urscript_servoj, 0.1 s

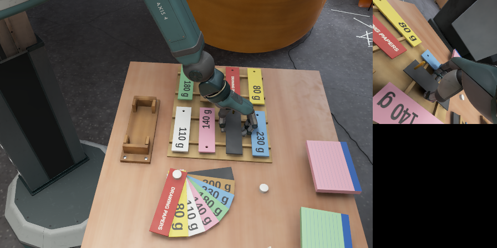R joints -35 77 77 -11 -12, 576 367 844, 6 -10 -99, 72 69 -3, 40, tips 15 18 125, 21 73 126, 4 73 126. Torso joints 840. Base. Camera 934 -149 1583, -47 44 -76, 67 74 1
servoj([-0.6054, 1.3515, 1.3485, -0.1881, -0.2042])
rq_move(149)
set_thumb([0.015, 0.018, 0.125])
set_index([0.021, 0.073, 0.126])
set_middle([0.004, 0.073, 0.126])
set_torso([0.840])
set_base([0.000, 0.000, 0.0000])

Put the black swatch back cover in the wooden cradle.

servoj([-0.6055, 1.3523, 1.3472, -0.1868, -0.2042])
rq_move(188)
set_thumb([0.016, 0.031, 0.122])
set_index([0.021, 0.068, 0.124])
set_middle([0.004, 0.072, 0.124])
set_base([0.000, 0.000, 0.0001])
